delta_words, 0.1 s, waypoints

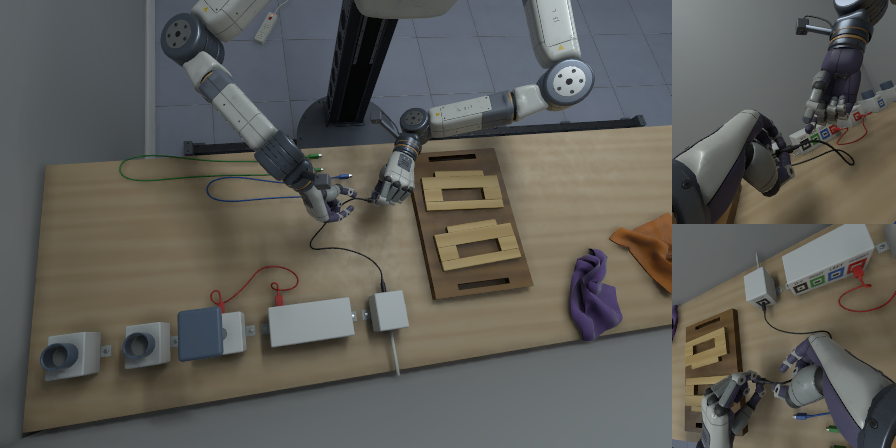R 130 772 293, 81 49 32, -9 64 -76, 8, tips 15 30 124, 15 63 125, 7 44 74, -10 40 66, -22 39 59. L 189 800 299, -42 63 -65, 8 74 67, 1, tips 18 -35 106, 19 -56 107, 7 -45 63, -10 -43 56, -22 -41 51. Base. Camera 907, 12 95 29, 99 -13 0

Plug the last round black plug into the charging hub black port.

R right 6 down 1 away 1 open 1t500501500i500500500m500500500r501500500l500500499 L left 1 up 2 near 1 tipnear 1 close 1t501496498i501504498m500500500r500499499l501501501 B500500500
